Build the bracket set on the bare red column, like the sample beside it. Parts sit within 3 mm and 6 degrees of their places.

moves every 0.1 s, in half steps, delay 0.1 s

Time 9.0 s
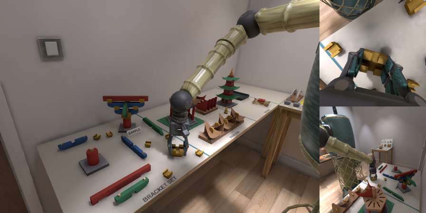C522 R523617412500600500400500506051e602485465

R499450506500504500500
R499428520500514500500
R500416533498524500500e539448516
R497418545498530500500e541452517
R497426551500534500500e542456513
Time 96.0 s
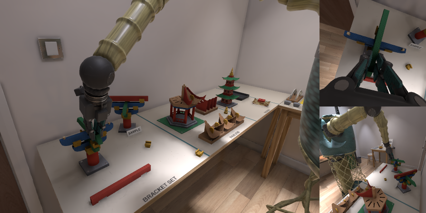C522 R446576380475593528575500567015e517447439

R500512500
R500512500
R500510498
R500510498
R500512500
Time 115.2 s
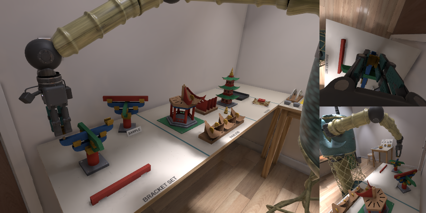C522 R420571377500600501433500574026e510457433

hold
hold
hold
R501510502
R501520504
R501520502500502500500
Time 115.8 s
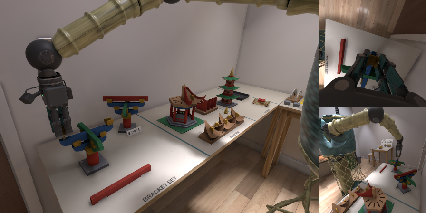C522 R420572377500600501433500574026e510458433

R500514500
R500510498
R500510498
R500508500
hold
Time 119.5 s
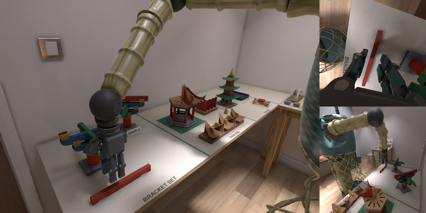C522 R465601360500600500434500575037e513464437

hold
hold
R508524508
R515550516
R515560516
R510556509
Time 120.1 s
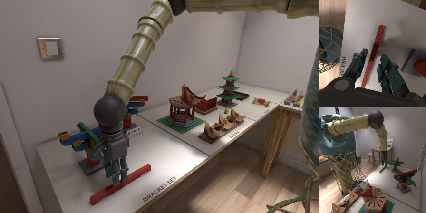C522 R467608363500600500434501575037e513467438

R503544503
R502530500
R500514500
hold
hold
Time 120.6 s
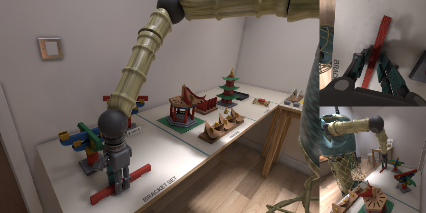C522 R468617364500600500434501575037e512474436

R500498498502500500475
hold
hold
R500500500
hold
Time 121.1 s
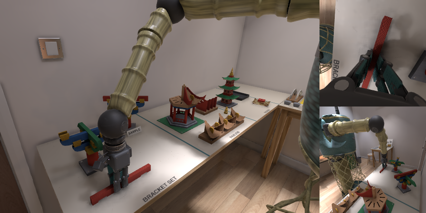C522 R468617364500600500434500575015e512474436

hold
R500478500
R498452500
R495426503
R495412505
R490404508
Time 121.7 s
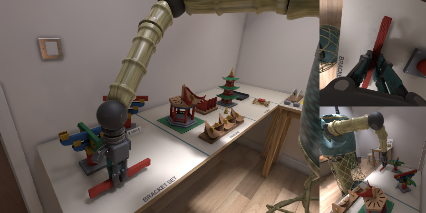C522 R467608364500600500434499575015e513467438

R485402511e526442521
R480402514
R478404515
R473408518
R466416522
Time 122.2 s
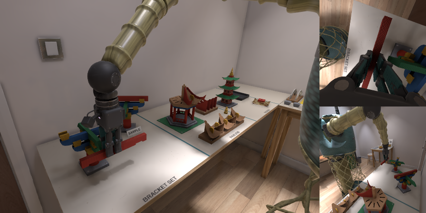C522 R463581367500600500434500575015e520450443

R450434535
R434452547
R425464551498500500500
R423470553
R428476550
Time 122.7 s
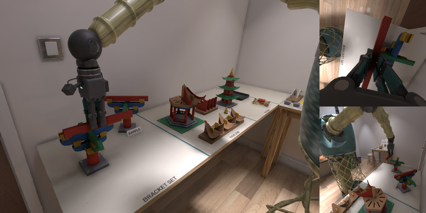C522 R448563378501600500434501575015e524443446

R437486544
R455514532
R473536518
R488540507
R497534503
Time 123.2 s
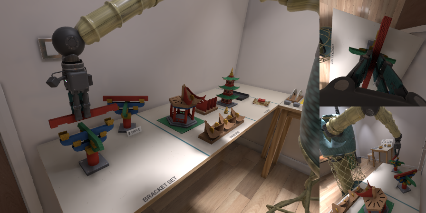C522 R433564388501600499434501575015e522448445

R500522500
R500512498
R500506500
R500504500
hold
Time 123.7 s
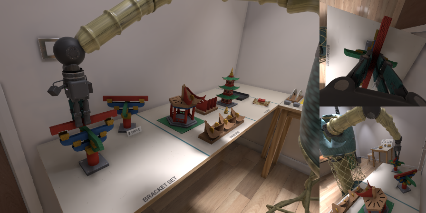C522 R432570389500600500434500575015e520452444

hold
hold
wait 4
R500506500
R502512500
R502514500
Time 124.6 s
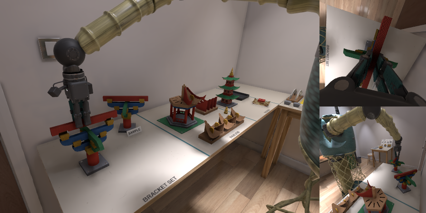C522 R432571389500600500434500575015e520452444

R500512500
R498512500
R499512498
R500508498
R500504498
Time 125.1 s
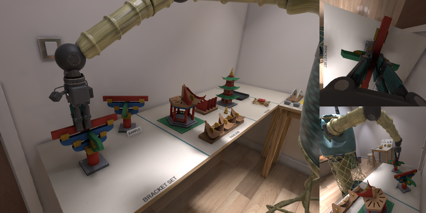C522 R432574389500600500434500575015e519454444

R500502498
hold
hold
R500500500500500500510
hold
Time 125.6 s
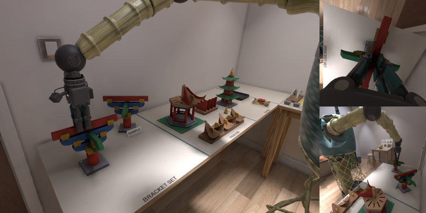C522 R432575389500600500434500575015e519455444

hold
hold
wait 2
R500490498
R500476498
R500452500
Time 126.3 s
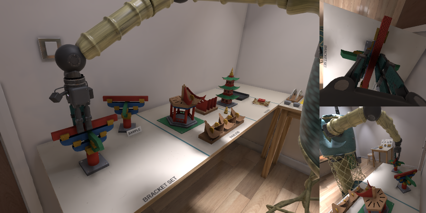C522 R432574389500600500434500575025e519454444

R502430500500500500539
R517414496
R539412493500500500540
R556428491500500500540
R567452488500500500540
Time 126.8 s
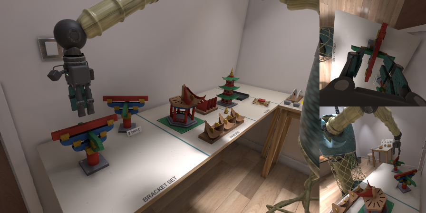C522 R436555388499600500434500575064e526442447

R561472489500500498533
R543482492
R522494495
R507500498
hold
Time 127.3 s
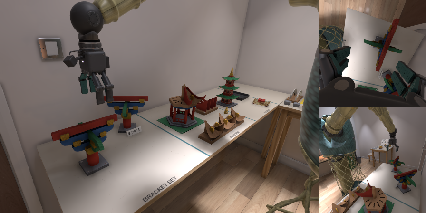C522 R449547386499600500433499575111e534434452

R500500500
hold
hold
hold
hold
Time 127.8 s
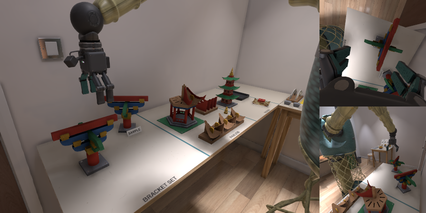C522 R449547386500600500434500575111e534435452

hold
hold
hold
hold
hold
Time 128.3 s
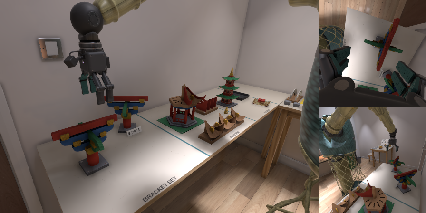C522 R449547386500600500434500575111e534435452

done
